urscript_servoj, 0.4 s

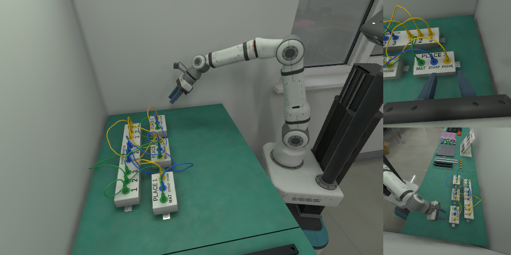R joints 14 12 98 34 37 -52, 669 -76 944, 64 19 -74, 28 -96 0, 40. Torso joints 247. Base. Camera 471 822 1424, 9 -81 -59, -99 -10 -1
servoj([0.2497, 0.2072, 1.7117, 0.5992, 0.6523, -0.9115])
rq_move(161)
set_torso([0.247])
set_base([0.000, 0.000, 0.0000])

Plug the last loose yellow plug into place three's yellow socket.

servoj([0.3167, 0.0658, 1.7336, 0.5654, 0.7884, -0.8923])
